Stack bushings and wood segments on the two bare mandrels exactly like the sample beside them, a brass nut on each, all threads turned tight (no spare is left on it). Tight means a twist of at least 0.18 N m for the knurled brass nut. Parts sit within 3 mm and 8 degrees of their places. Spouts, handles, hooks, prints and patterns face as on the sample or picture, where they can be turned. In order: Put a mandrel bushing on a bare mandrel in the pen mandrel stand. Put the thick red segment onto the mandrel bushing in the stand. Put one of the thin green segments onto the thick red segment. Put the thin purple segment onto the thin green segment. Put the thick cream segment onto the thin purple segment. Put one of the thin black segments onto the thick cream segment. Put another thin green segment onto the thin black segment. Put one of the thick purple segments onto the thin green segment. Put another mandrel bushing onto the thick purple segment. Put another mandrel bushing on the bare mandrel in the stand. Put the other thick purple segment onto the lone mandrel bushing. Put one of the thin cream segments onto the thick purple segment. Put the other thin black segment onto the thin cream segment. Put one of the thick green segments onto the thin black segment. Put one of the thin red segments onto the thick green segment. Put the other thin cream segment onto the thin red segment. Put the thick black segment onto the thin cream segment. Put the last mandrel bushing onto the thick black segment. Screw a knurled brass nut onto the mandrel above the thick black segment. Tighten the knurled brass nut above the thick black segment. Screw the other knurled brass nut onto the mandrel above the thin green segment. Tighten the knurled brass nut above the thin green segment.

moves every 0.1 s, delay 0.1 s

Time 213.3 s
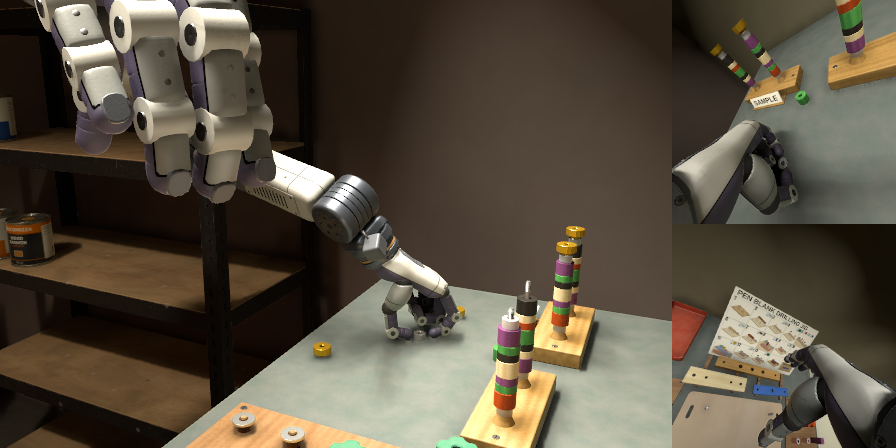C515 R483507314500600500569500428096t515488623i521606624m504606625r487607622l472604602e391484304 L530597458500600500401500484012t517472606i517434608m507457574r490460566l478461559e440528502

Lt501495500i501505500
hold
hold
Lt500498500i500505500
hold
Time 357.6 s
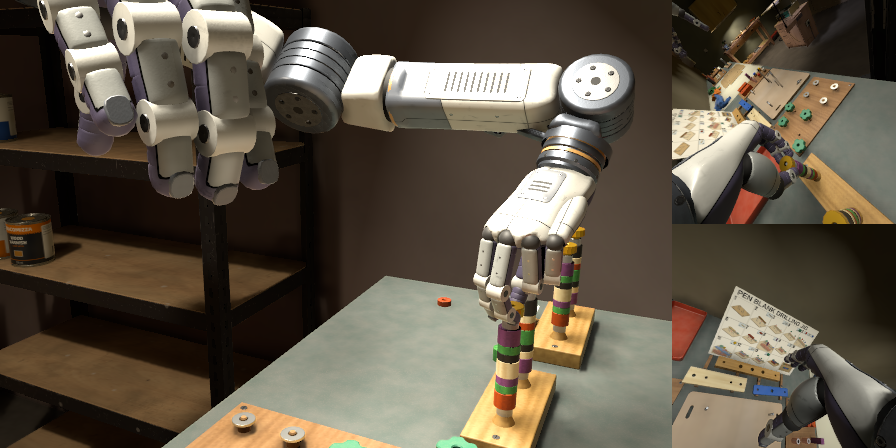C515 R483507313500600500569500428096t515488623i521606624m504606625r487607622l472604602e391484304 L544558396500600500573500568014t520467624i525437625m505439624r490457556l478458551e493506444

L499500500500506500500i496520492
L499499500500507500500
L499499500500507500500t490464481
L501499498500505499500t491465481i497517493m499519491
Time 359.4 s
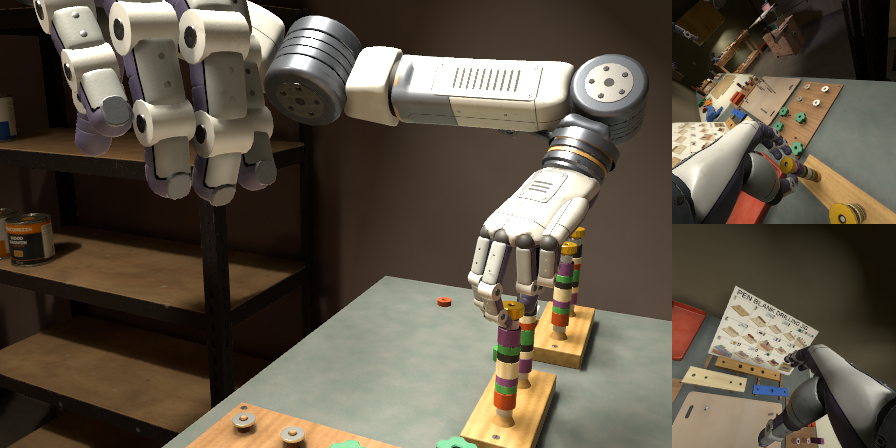C515 R483507313500600500569500428096t515488623i521606624m504606625r487607622l472604602e390484304 L544558395499600500581500559032t515477624i524430625m504428625r490458559l478459553e494503440

Lm502501500r500500504
Li500501500r500500502l500500502
Lt500499500i500501500r500500502
hold
Lr500500502l500500502
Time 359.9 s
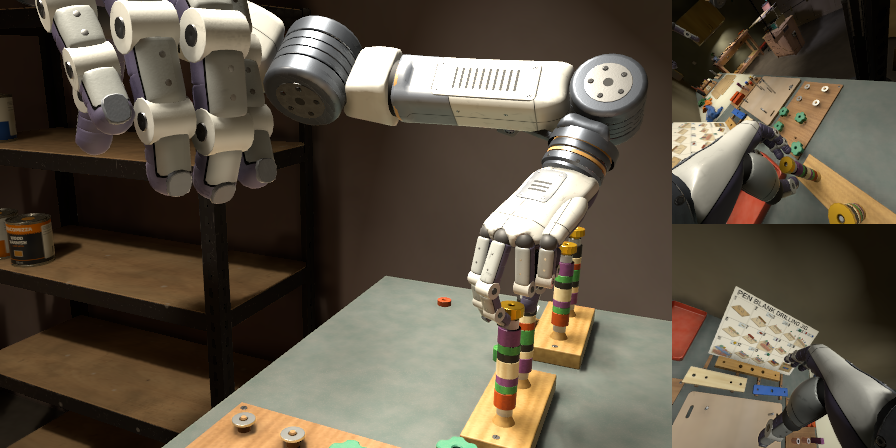C515 R483507313500600500569500428096t515488623i521606624m504606625r487607622l472604602e390484304 L544558396499600500581500559033t515477624i524430625m506430625r490459565l478460558e494503440

L500500500500494500500
L500500500500485500500
L500500501500474500500l501501501
L500500501500465499500
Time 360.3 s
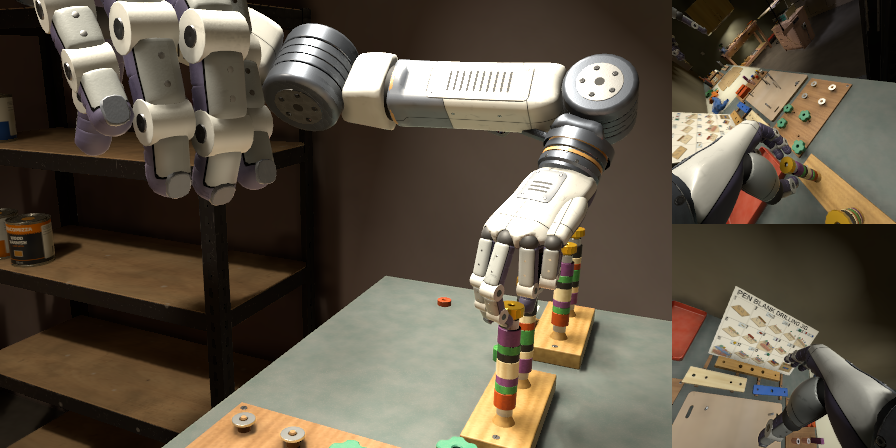C515 R483507313500600500569500428096t515488623i521606624m504606625r487607622l472604602e390484304 L544558396500600500572500569032t515477624i524430625m506430625r490459566l478460559e493505443

L499500501500460500500
L499500501499458500500
L499499500499462500500e483513541
L499499500499470500500
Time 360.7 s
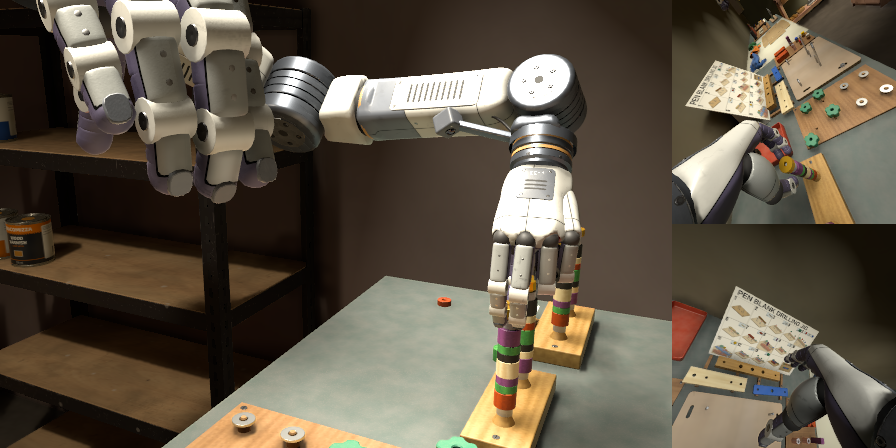C515 R483507314500600500569500428096t515488623i521606624m504606625r487607622l472604602e391484304 L544558396500600500527500596032t515477624i524430625m506430625r490459566l479461560e487514460

L499499499500481500500
L500501500500491500500
hold
hold
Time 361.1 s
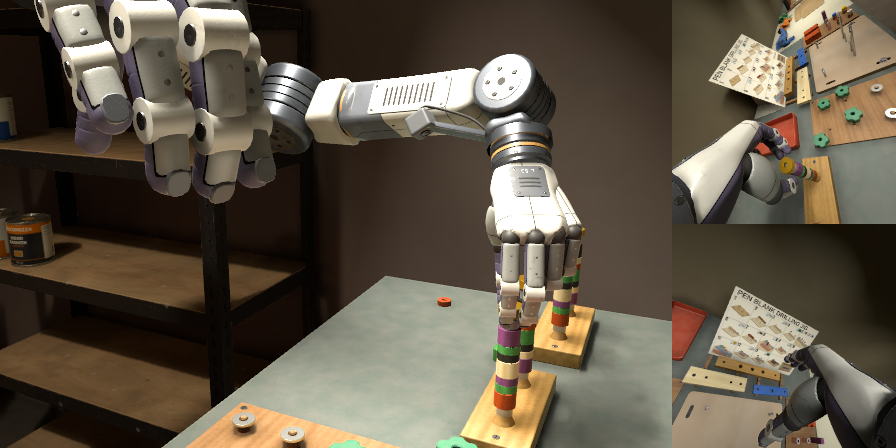C515 R483507313500600500569500428096t515488623i521606624m504606625r487607622l472604602e391484304 L544558396500600500504500600032t515477624i524430625m506430625r490459566l479461560e484516468

Lt500488500i500512500m500512500
hold
Lt500488500i500512500m500512500
Lt501495498i499502499m500502498r500500499l500500499
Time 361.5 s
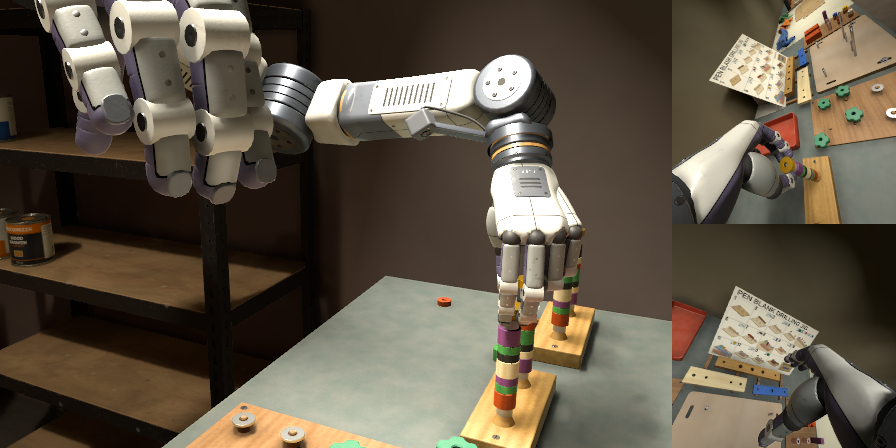C515 R483507313500600500569500428096t515488623i521606624m504606625r487607622l472604602e391484304 L544558396500600500504500600019t515471625i524437626m507437626r490459566l479461560e483516468

Lt502481493i498507496m499507495r500500497l500500498
Lt504469486i497513494m499513492l501500497
L500500500500503500500t504468485i497515493m499515492r500500497
L500499500500509500500t503474490i498514495m500513494r500500497l501499497
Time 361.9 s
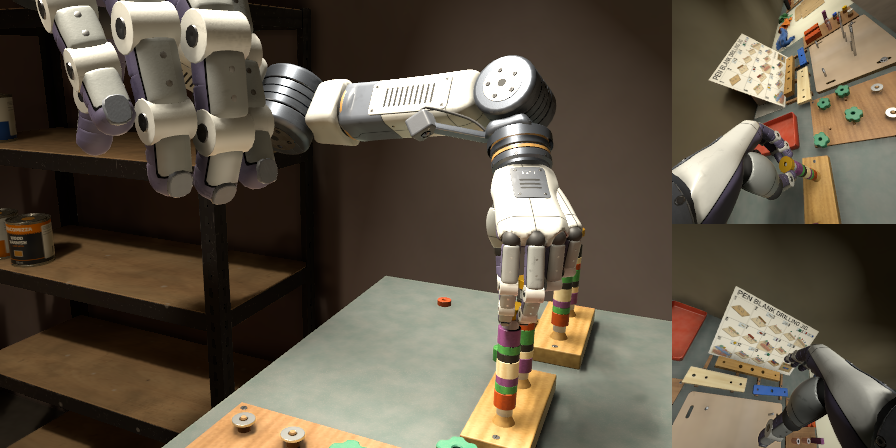C515 R483507314500600500569500428096t515488623i521606624m504606625r487607622l472604602e391484304 L544558396500600500504500600016t515468624i524437625m506437625r490459564l479461557e483516468

L500499499500516500500t502478492i498513496m500512495r500500497
L500499499500522500500r500500497l500500498
L499499500500524500500t500474490i498515495m499513495r500500497l500500498
L499499500500524500500t499470487i497517494m499513494l500500498
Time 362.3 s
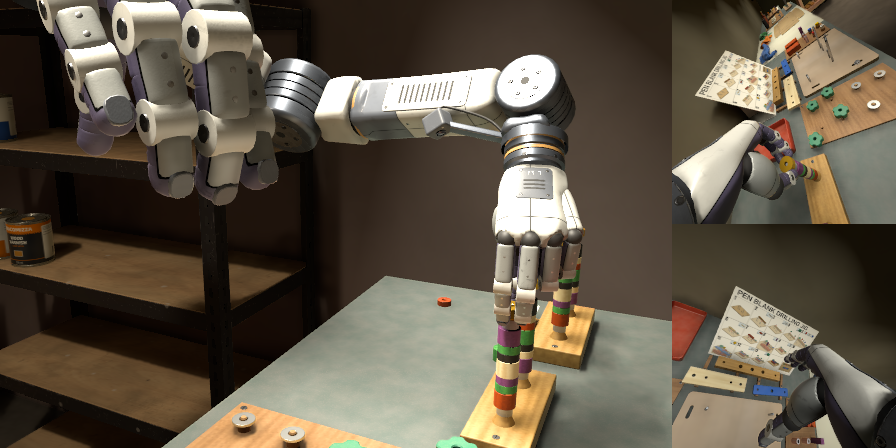C515 R483507313500600500569500428096t515488623i521606624m504606625r487607622l472604602e391484304 L544558396500600500526500596016t519469624i524437625m506438625r490459560l479461555e486514464

L499499500500523500500t498467485i497518493m500515493r500499497l500499498
L500499500500521500500l500499498
L501500499500519500500t496468486
L501500500501517500500r499499498l500499499
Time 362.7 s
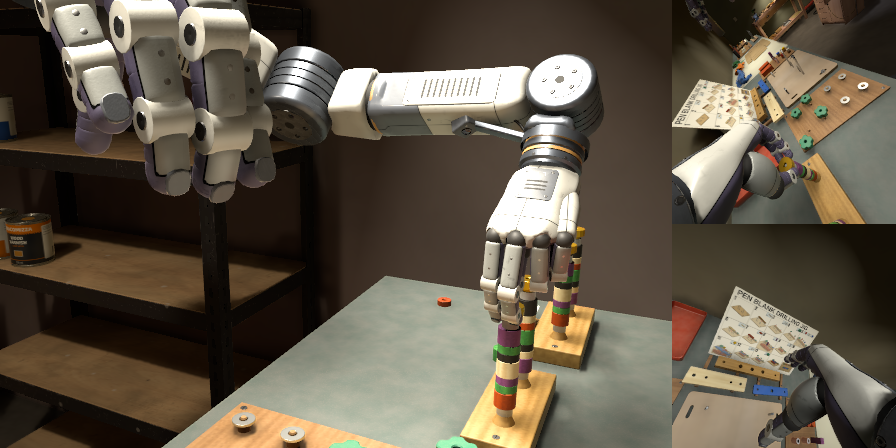C515 R483507313500600500569500428096t515488623i521606624m504606625r487607622l472604602e391484304 L544558396500600500553500585014t522468624i524439625m506438625r491459557l479460552e490511455

L500500500501515500500t492468485l500499499
L500500500500512500500
L500500501500509500500
L499500501500507500500t491468485m499513494r500499500
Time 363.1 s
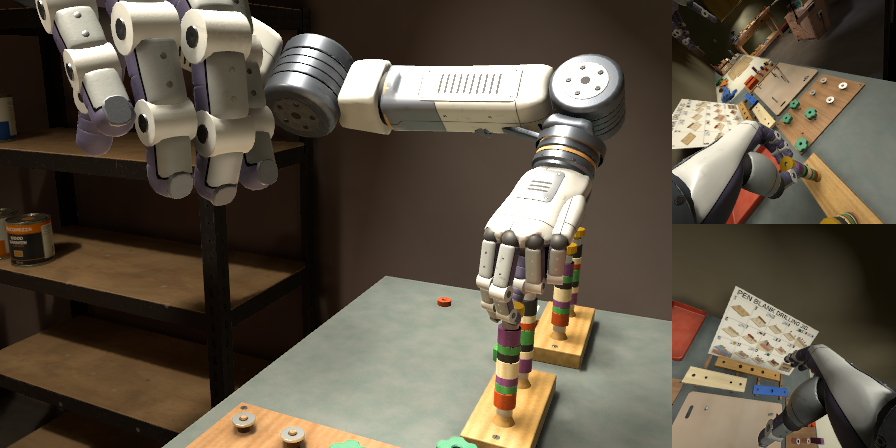C515 R483507313500600500569500428096t515488623i521606624m504606625r487607622l472604602e391484304 L544558396500600500568500573015t522468624i524438625m506439624r490458556l478458551e492507448

L499500501500505500500
Lt489468485
hold
hold
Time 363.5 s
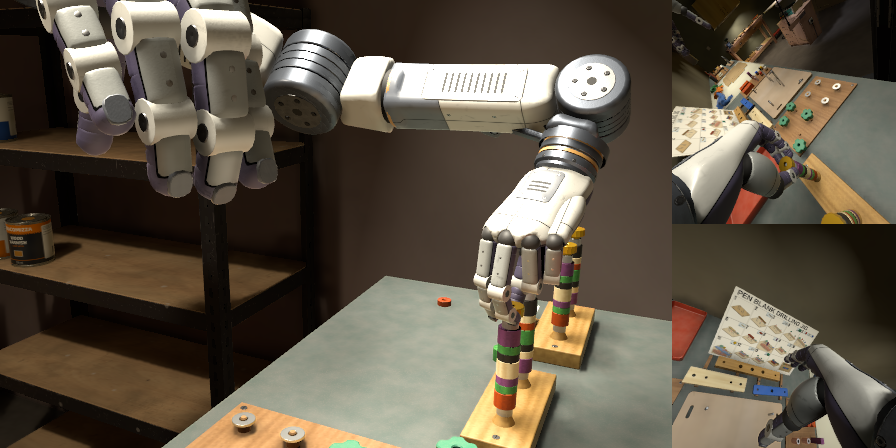C515 R483507314500600500569500428096t515488623i521606624m504606625r487607622l472604602e391484304 L544558396500600500572500570014t520467624i524438625m505439625r490457556l478458551e493506446

Lt490469485m501514493
hold
Lt489469485i497516494
Lt496477491i498512496m500511495
Lt496492498i499504499m500504499
Lt500501500i500499500m500499500
Lt500503500i500497500m500497500
L500500500t500504500i500495500m500495500
Lt497508500i500492500m501492500r500501502l500500503
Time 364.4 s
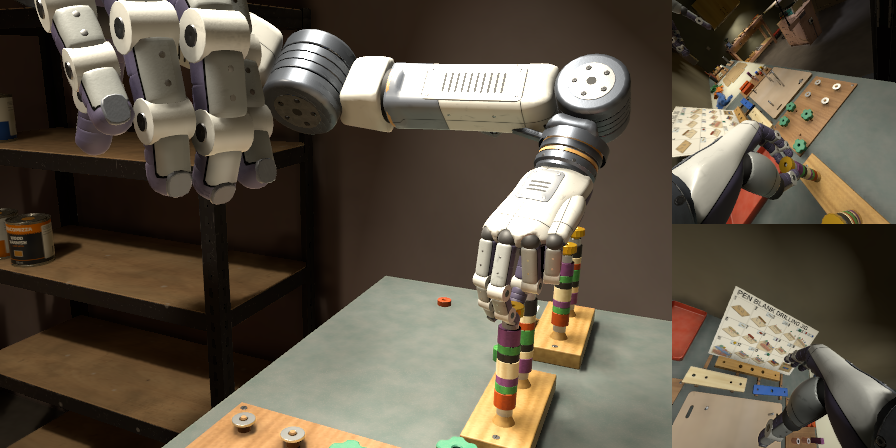C515 R483507313500600500569500428096t515488623i521606624m504606625r487607622l472604602e391484304 L544558396500600500572500570019t520470624i524436625m504437625r490457556l478458551e493506446

Lt495507500i499495500r500502506l500501503
Lt496504500m502496500r500501504l501502506
Lr500501503l500501504
Lr500500502l500500503
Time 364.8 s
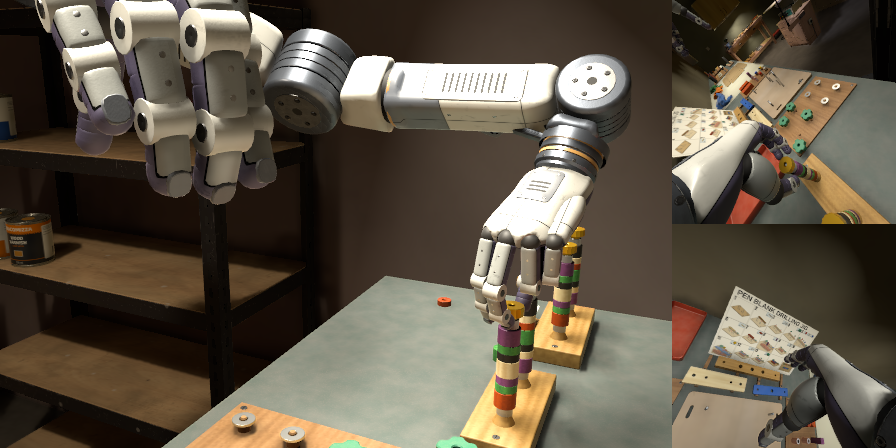C515 R483507313500600500569500428096t515488623i521606624m504606625r487607622l472604602e391484304 L544558396500600500572500569033t516477624i524430625m506429625r490459561l478460554e493506445

Ll500500502
Lr500500502
Lr500500502
Lr500500502l501500501
L498495501t499512500i500487500m500487500r500500502
L494487503t499519500i500481500m500481500
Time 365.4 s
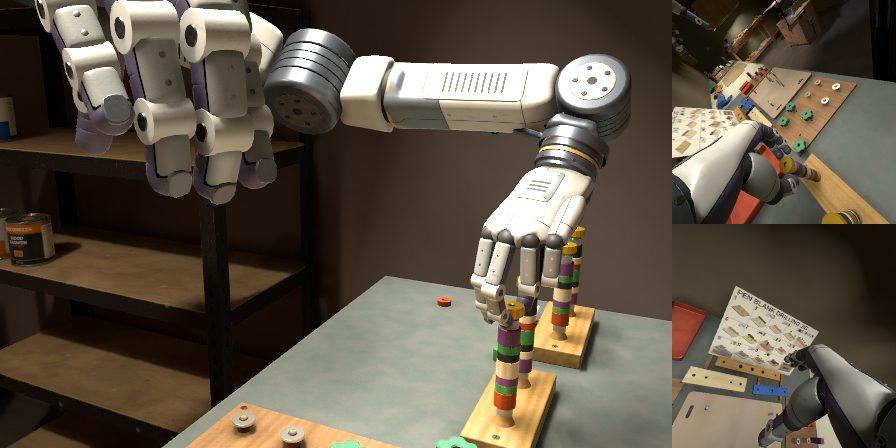C515 R483507313500600500569500428096t515488623i521606624m504606625r487607622l472604602e391484304 L544558396500600500572500569033t516477624i523430625m506429625r490459564l478460558e493506445

L485479508l500501501
L472472514r500501501
L461467520
L455466522
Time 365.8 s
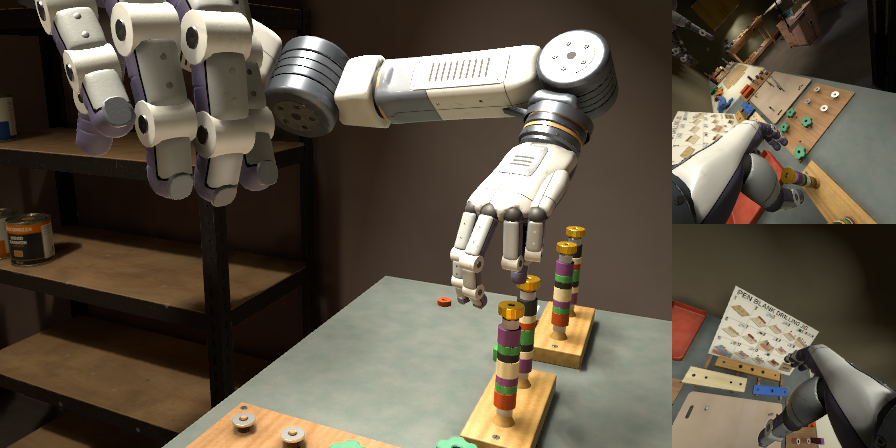C515 R483507313500600500569500428096t515488623i521606624m504606625r487607622l472604602e391484304 L538551398500600500572500569069t515495624i523411625m507411625r490459565l479461560e491508455

L455464522e488489555
L459461519e492477551
L467464515e495475539
L476472511
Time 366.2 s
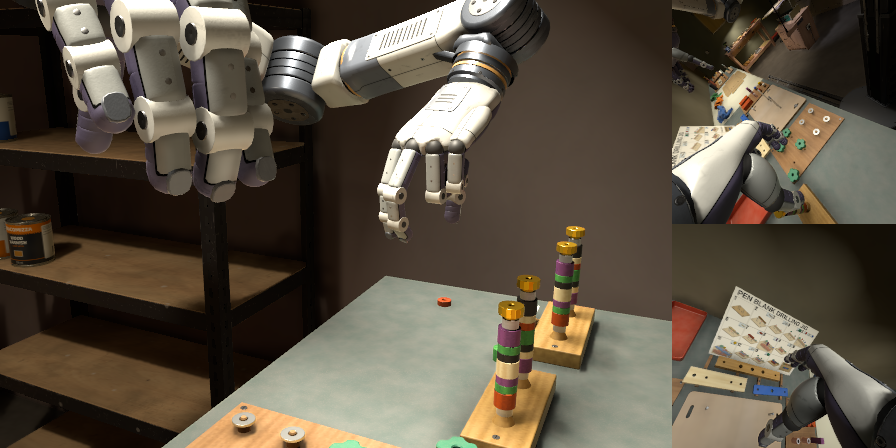C515 R483507314500600500569500428096t515488623i521606624m504606625r487607622l472604602e391484304 L522537407501600500572499569070t515496624i523411625m507411625r490460566l479461560e486505477

L486482507500500501500
L494492503
hold
hold
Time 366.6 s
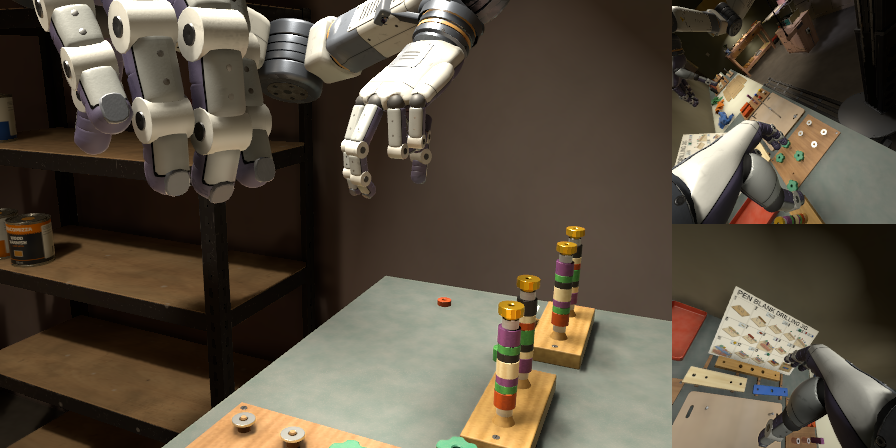C515 R483507313500600500569500428096t515488623i521606624m504606625r487607622l472604602e390484304 L515529410500600500572500569070t515496624i523411625m507411625r490460566l479461560e485500484

hold
hold
hold
hold
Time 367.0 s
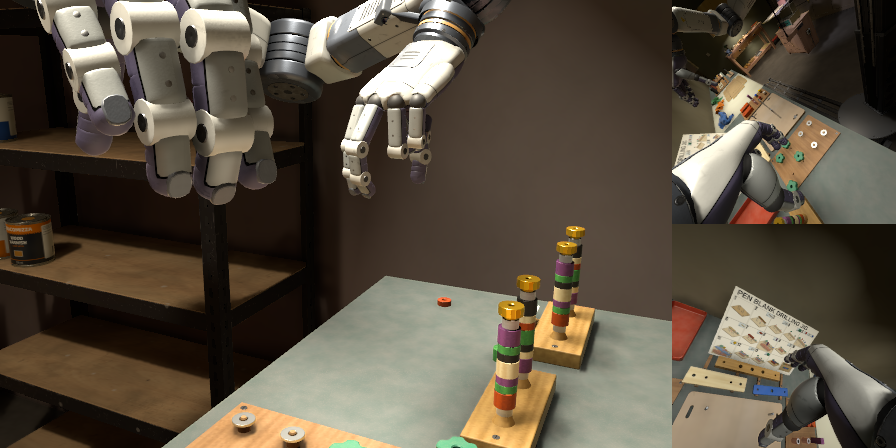C515 R483507313500600500569500428096t515488623i521606624m504606625r487607622l472604602e390484304 L515529410500600500572500569070t515496624i523411625m507411625r490460566l479461560e485500484

hold
hold
hold
hold
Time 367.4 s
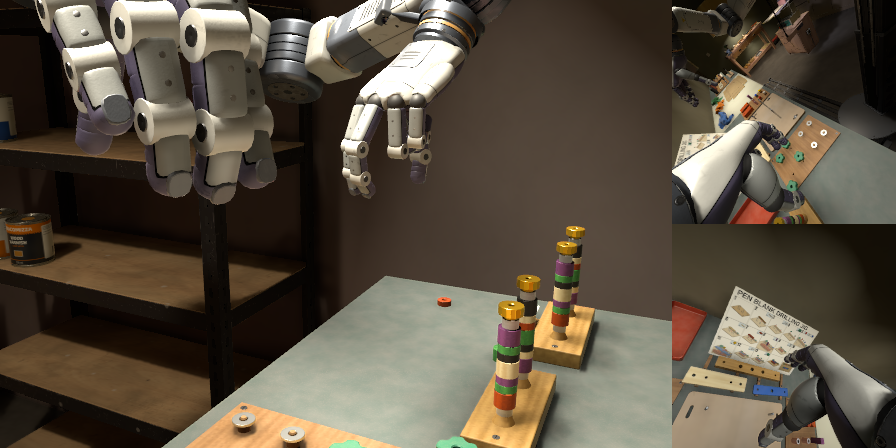C515 R483507313500600500569500428096t515488623i521606624m504606625r487607622l472604602e390484304 L515529410500600500572500569070t515496624i523411625m507411625r490460566l479461560e485500484

hold
hold
hold
hold
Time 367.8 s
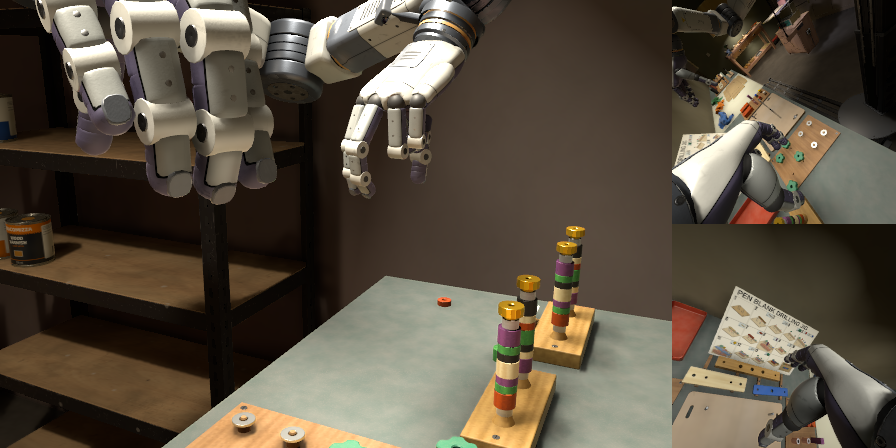C515 R483507313500600500569500428096t515488623i521606624m504606625r487607622l472604602e390484304 L515529410500600500572500569070t515496624i523411625m507411625r490460566l479461560e485500484

done
